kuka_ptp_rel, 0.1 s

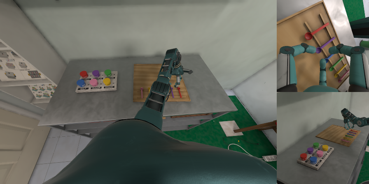R joints 35 58 49 -33 -95 -160, 458 -372 64, -47 8 -88, -28 93 24, 38, tips 0 -29 137, 23 13 136, -22 13 136. Torso joints 575. Base. Camera 98 -16 639, 53 -11 -84, -21 -98 0

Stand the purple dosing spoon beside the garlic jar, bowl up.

PTP_REL {A1 0.04, A2 -0.20, A3 0.30, A4 0.01, A5 0.06, A6 0.07}
GRIP(37.4)
